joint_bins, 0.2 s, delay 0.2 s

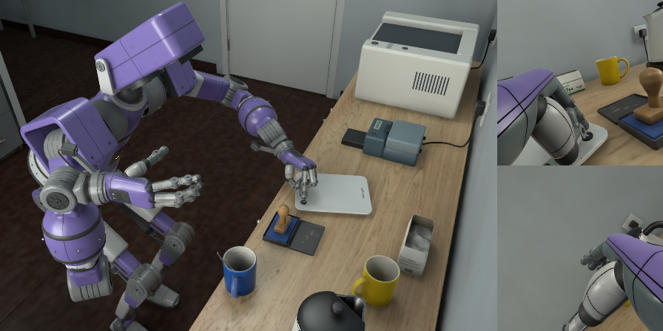R joints 64 29 40 143 -105 86 -84, 439 -241 382, 44 90 8, 90 -44 -3, 96, tips 15 -12 123, 21 106 124, 4 106 125, -13 107 122. L joints 60 59 -38 117 31 -25 52, 573 151 41, 38 -49 -79, -85 15 -50, 0, tips 21 -44 80, 17 -48 125, 6 -44 75, -10 -40 66. Torso joints 254. Camera 864 -806 928, -34 71 -62, 90 43 0

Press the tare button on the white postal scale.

128 128 128 128 128 128 128 255 128 128 128 128 128 128 128 128 128 128 128 128 136 140 132 139 142 120 130 0 128 128 128 128 128 128 128 128 128 128 128 128 128
